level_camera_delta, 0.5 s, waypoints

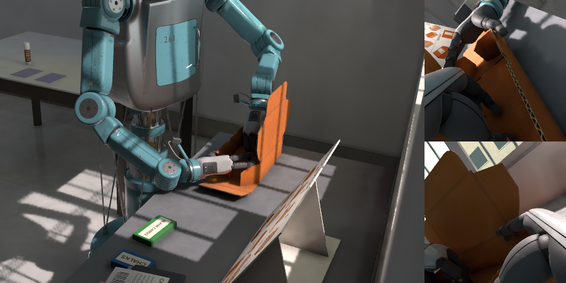R 97 700 1409, 48 14 87, 87 -18 -46, 96, tips 15 -18 120, 21 108 123, 3 112 122. L 158 745 1519, 6 100 -5, 25 3 97, 19, tips 15 -23 124, 15 -69 125, 6 -44 74. Base. Camera 763, 2 42 91, 100 -5 0

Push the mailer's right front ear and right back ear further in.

R478483426492495523500t500500500i500504497m500500500 L500509501499500501498t502497501i500500501m500500499 B500500500
